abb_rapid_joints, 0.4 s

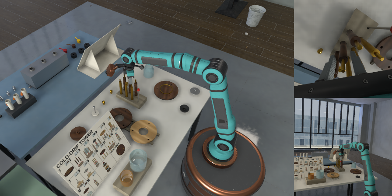R joints -9 16 88 0 76 -36, 807 122 162, 0 -1 -100, -71 70 0, 37. Base. Camera 39 1045 1340, 37 -55 -75, -82 -58 2
MoveAbsJ [-9.4,16.2,87.8,-0.3,75.8,-35.7], vmax, fine, tool0;
g_MoveTo 36.7;
Set_base [0.0,0.0,0.0];

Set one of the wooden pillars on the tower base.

MoveAbsJ [-9.4,16.6,89.7,-0.3,73.4,-35.7], vmax, fine, tool0;
Set_base [0.2,0.2,0.0];
